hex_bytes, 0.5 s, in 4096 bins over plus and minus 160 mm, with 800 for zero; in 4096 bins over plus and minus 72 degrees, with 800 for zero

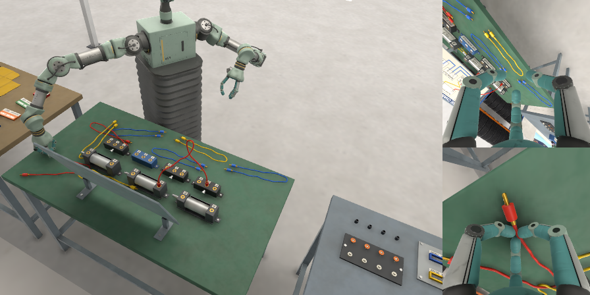R -840 1227 1109, 0 100 0, 99 0 13, 8, tips 0 -10 132, 8 7 132, -14 6 131. L 94 994 1381, -33 84 -44, 50 55 67, 40, tips 0 28 146, 24 -14 146, -24 -14 147. Base. Camera 1234, 4 71 70, 100 -6 0

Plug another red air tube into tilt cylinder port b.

800800800800800800DEA80075D81C8A88608357A6836824800800800800800800B8A800800800800800800800800800800800800
